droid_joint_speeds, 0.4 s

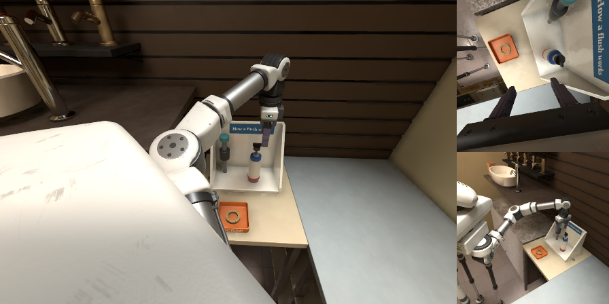R joints -81 107 79 72 77 105 53, 669 403 1163, 1 2 -100, 74 68 2, 70. Torso joints 688. Base. Head 50 36. Camera 226 67 1495, 52 62 -59, 77 -64 0

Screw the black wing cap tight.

[-0.03, 0.00, -0.02, 0.06, -0.01, 0.00, -0.04, 0.36, 0.000, 0.000, 0.000, 0.000, 0.00, 0.00]
